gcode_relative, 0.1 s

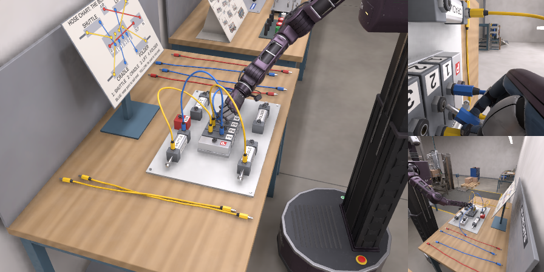R 572 99 960, 73 9 -68, 0 99 13, 2, tips 13 30 104, 13 51 105, 6 38 53, -8 37 46, -18 36 42. Base. Camera 576 1260 1839, 4 -77 -64, -100 -4 -1

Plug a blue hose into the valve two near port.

G91 G1 X-0.4 Y-0.1 Z-1.2 A0.0 B0.0 C0.0 S0.0
